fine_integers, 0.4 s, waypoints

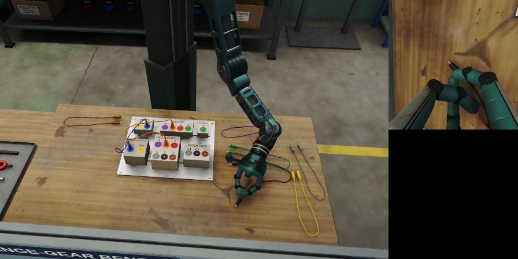R 447 -313 879, 6 -57 -82, -9 81 -57, 12, tips 0 29 105, 7 4 149, -5 3 146. Base. Camera 621 -827 1866, -38 51 -77, 80 60 0
44661,-31267,87905,-1631,29651,-9373,1161,0,2866,10451,712,411,14883,-471,272,14565,0,0,0

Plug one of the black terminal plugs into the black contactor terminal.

44766,-31332,85711,-1635,29651,-9369,0,0,2963,10596,72,6,14475,81,-83,14169,-5,0,-4
